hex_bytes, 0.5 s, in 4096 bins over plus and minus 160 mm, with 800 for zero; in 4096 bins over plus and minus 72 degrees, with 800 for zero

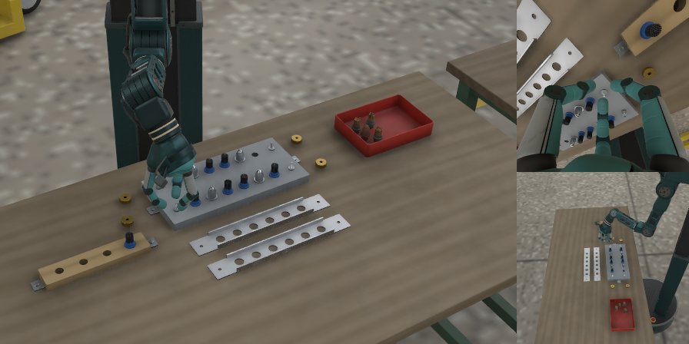R -130 1148 1332, 0 100 0, -79 0 62, 27, tips 0 -21 153, 19 11 153, -19 11 152. Base. Camera 1229, 2 63 78, 100 -4 0

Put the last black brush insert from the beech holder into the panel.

C568AD80C8018049DBD15800800800800800800800800800800800800
